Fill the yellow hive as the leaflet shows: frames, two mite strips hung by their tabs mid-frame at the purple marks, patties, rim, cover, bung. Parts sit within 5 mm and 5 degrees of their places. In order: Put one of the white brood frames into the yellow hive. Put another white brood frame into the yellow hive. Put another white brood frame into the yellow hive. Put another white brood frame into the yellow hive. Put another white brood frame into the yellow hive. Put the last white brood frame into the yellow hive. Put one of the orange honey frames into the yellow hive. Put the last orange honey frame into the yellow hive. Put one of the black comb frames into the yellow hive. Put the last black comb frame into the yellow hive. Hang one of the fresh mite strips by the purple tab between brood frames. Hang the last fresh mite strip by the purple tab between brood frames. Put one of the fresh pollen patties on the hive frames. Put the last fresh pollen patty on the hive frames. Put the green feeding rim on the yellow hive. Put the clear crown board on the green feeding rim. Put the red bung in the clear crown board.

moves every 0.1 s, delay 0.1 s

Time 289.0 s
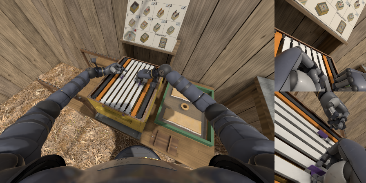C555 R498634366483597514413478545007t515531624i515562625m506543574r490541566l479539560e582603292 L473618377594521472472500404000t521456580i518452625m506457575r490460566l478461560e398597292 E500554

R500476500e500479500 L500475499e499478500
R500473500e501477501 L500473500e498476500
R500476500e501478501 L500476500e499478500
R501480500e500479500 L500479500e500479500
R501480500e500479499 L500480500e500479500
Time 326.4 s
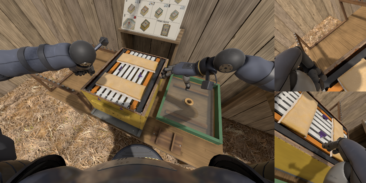C555 R540595332499599515416492554096t515479618i521613621m504615620r487615617l471612597e627555267 L433591341500599514583508446000t521456580i518452625m506457575r490460566l478461560e379545294 E500554

hold
hold
hold
Lt500500508i499491502m500500504
Lt498509529i499472504m499496521
Lt496533542i500458503m499475542
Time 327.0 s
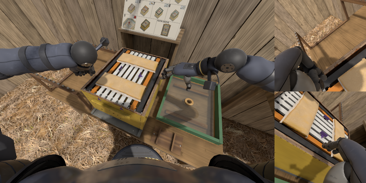C555 R541595331499599514416492553096t515479618i521613621m504615620r487615617l471612597e627555267 L434591341500599514584508446000t521456582i517450625m506457576r490460566l478461560e379544294 E500554

Lt495551532i504454498m500451542l501500500
Lt497544513i504470496m500444525
Lt499525499i503482496m501468507
Lt500509498i504490497m501483500
hold
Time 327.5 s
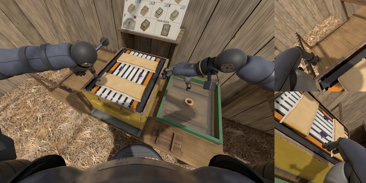C555 R541595331499599514416492553096t515479618i521613621m504615620r487615617l471612597e627555267 L434591341500599514584508446093t516508624i521401626m505400626r490460566l478461560e379544294 E500554

hold
hold
Ri500501498
Rt500501500i499500499m500493501r500499500
Rt500503502i497498500m500467499r500478503l501492505
Rt500506504i495496501m500443481r501441490l503465510
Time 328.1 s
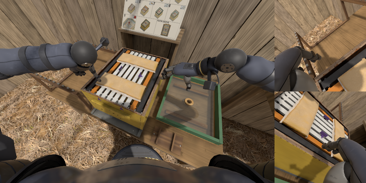C555 R541595331499599514416492553096t515480618i521611622m504613621r487615617l471612597e627555267 L434591341500599514584508446096t516512623i524397625m506394625r490460566l478461560e379544294 E500554

Rt501508504i496497501m502444463r502434465l506434491
Rt501506502m503467461r503455450l506440460
Rt500503501i499501500r502485463l508470455
hold
Rm500499495r500500495
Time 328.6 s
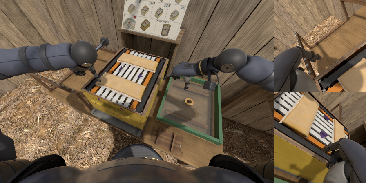C555 R541595331499599514416492553072t515488623i516606624m506545579r490540571l479538568e627555267 L434591341500599514584508446096t516512623i524397625m506394625r490460566l478461560e379544294 E500554

Rl500500497
Rl500500499
hold
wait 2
B500500498
B500500492
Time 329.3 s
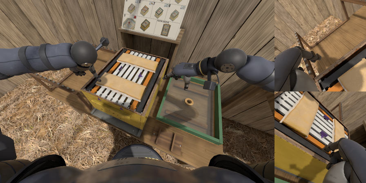C555 R541595331499599514416492553072t515488623i515605624m506544574r490540566l479539560e627555267 L434591341500599514584508446096t516512623i524397625m506394625r490460566l478461560e379544294 E500554

B500500483
B500500474
R501500499 B500500467
R501500499 B500500460
L501500500 B500500452
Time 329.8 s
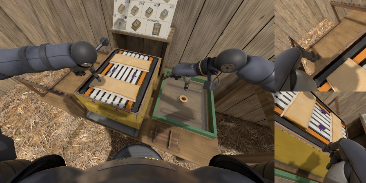C555 R541595331499599514416492553072t515488623i515605624m506544574r490540566l479539560e626555269 L434591341500599514584508446096t516512623i524397625m506394625r490460566l478461560e378544292 E500554

R501500500 B500500445
B500500440
L501499500 B500500435
R500500499500501500500 B500500429
B500500425
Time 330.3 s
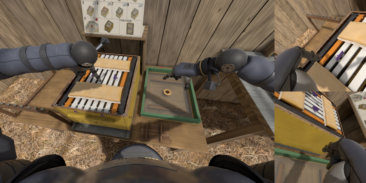C555 R541595331499599514416492553072t515488623i515605624m506544574r490540566l479539560e626555270 L434591341500599514584508446096t516512623i524397625m506394625r490460566l478461560e378544291 E500554

B500500421
B500500419
R501499500 L500500500 B500500417
B500500416
B500500416
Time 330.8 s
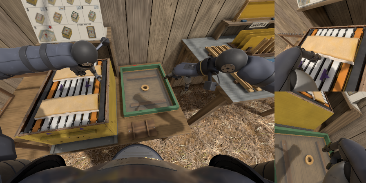C555 R542595331499599514416492554072t515488623i515605624m506544574r490540566l479539560e626554270 L434591341500599514584508446096t516512623i524397625m506394625r490460566l478461560e377544291 E500554

B500500416
B500500418
B500500420
B500500423
B500500427
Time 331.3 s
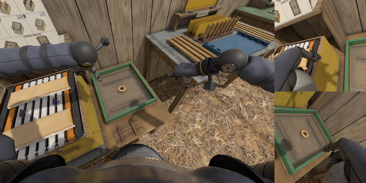C555 R542595331499599514416492554072t515488623i515605624m506544574r490540566l479539560e626554270 L434591341500599514584508446096t516512623i524397625m506394625r490460566l478461560e377544291 E500554

B500500432
R499500500 B500500437
B500500443
B500500450
B500500457
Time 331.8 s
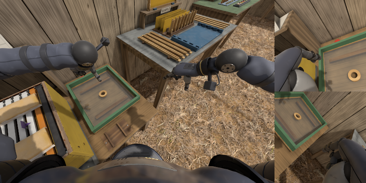C555 R541595331499599514416492554072t515488623i515605624m506544574r490540566l479539560e626554269 L434591341500599514584508446096t516512623i524397625m506394625r490460566l478461560e378544292 E500554

R499500500 B500500464
L499500499 B500500472
B500500480
B500500488
R499500500500499500500 L498500500 B502500496
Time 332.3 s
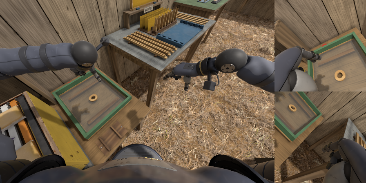C555 R541595331499599514416492554072t515488623i515605624m506544574r490540566l479539560e627555267 L434591341500599514584508446096t516512623i524397625m506394625r490460566l478461560e379544294 E500554

B511500500
R499500501 B526500501
B541500501
B551500501
B554500501
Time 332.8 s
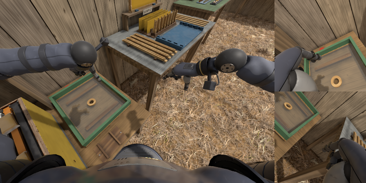C555 R541595331499599514416492553072t515488623i515605624m506544574r490540566l479539560e627555264 L433590341500599515584508446096t516512623i524397625m506394625r490460566l478461560e379544292 E500554

B550500500
B540500500
B526500500
B510500502
B501500507
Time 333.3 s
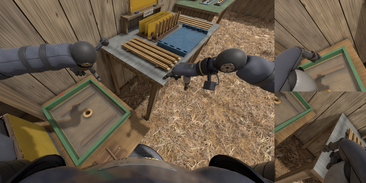C555 R541595331499599513416492553072t515488623i515605624m506544574r490540566l479539560e627554265 L433591341500599514584508446096t516512623i524397625m506394625r490460566l478461560e379544292 E500554

B499500517
B499500529
R498501502 B500500541
L498501500 B500500551
B500500559
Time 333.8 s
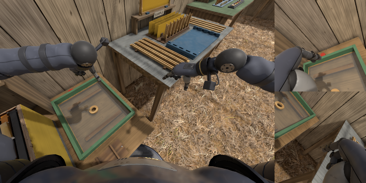C555 R541595331499599514416492553072t515488623i515605624m506544574r490540566l479539560e628555264 L433591341500599514584508446096t516512623i524397625m506394625r490460566l478461560e380544296 E500554

B500500566
B500500571
R499500501 B500500576
B500500579
B500500580
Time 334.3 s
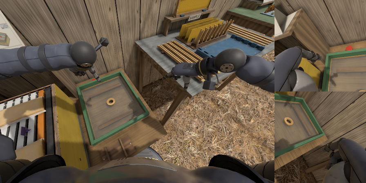C555 R540595331499599514416492553072t515488623i515605624m506544574r490540566l479539560e628555263 L433591341500599514584508446096t516512623i524397625m506394625r490460566l478461560e381544297 E500554

B500500579
B500500577
R501500500 B500500573
B500500567
B500500560
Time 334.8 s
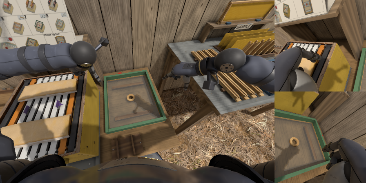C555 R541595331499599514416492553072t515488623i515605624m506544574r490540566l479539560e628555264 L433591341500599514584508446096t516512623i524397625m506394625r490460566l478461560e381544297 E500554

B500500552
B500500542
R501500499 B500500532
B500500521
L501499500 B500500510
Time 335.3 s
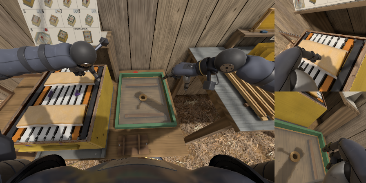C555 R541595331499599514416492553072t515488623i515605624m506544574r490540566l479539560e627555266 L433591341500599514584508446096t516512623i524397625m506394625r490460566l478461560e380544295 E500554

R502500500 L502500501
hold
hold
hold
hold
